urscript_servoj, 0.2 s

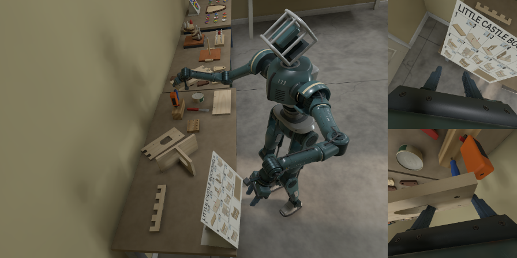R joints 39 43 -2 74 -3 -95 58, 508 -645 275, 14 -69 -71, 98 19 0, 84. L joints 99 69 -95 75 96 -69 -9, 565 477 322, 41 -11 -90, -26 -97 0, 50. Torso joints 493. Base. Camera 876 1046 1386, -17 -71 -68, -91 38 -17
servoj([0.6856, 0.7571, -0.0432, 1.2994, -0.0540, -1.6502, 1.0060]) # right
rq_move(59) # right
servoj([1.7262, 1.1990, -1.6534, 1.3050, 1.6757, -1.2096, -0.1653]) # left
rq_move(140) # left
set_torso([0.493])
set_base([0.000, 0.000, 0.0000])

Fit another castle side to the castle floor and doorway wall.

servoj([0.7071, 0.7627, -0.0706, 1.3047, -0.0439, -1.6683, 0.9436]) # right
rq_move(82) # right
servoj([1.7255, 1.2003, -1.6533, 1.3042, 1.6771, -1.2087, -0.1674]) # left
